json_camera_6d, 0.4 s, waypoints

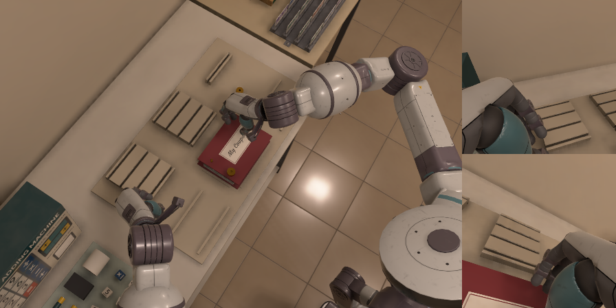R 19 -92 1465, -8 42 91, -67 -69 26, 34, tips 21 31 153, 34 85 154, 9 85 155. L -203 126 1223, 23 6 97, 85 47 -23, 17, tips 21 -39 153, 30 -76 155, 6 -76 155. Base. Camera 1386, 9 -41 -91
{"right": {"position": [0.019, -0.092, 1.465], "rotation": [-0.738, 0.589, -0.331, -0.671, -0.694, 0.262], "gripper": 0.034, "thumb": [0.021, 0.031, 0.153], "index": [0.034, 0.085, 0.154], "middle": [0.009, 0.085, 0.155]}, "left": {"position": [-0.203, 0.126, 1.223], "rotation": [0.468, -0.882, -0.056, 0.853, 0.467, -0.233], "gripper": 0.017, "thumb": [0.021, -0.039, 0.153], "index": [0.030, -0.076, 0.155], "middle": [0.006, -0.076, 0.155]}, "base": [0.000, 0.000, 0.000]}

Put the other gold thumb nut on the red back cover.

{"right": {"position": [0.033, -0.234, 1.553], "rotation": [-0.782, 0.535, -0.319, -0.617, -0.737, 0.276], "gripper": 0.034, "thumb": [0.021, 0.031, 0.154], "index": [0.034, 0.085, 0.154], "middle": [0.009, 0.085, 0.155]}, "left": {"position": [-0.202, 0.126, 1.222], "rotation": [0.468, -0.882, -0.054, 0.853, 0.467, -0.233], "gripper": 0.016, "thumb": [0.021, -0.039, 0.153], "index": [0.030, -0.076, 0.155], "middle": [0.006, -0.076, 0.155]}, "base": [0.000, 0.000, 0.000]}
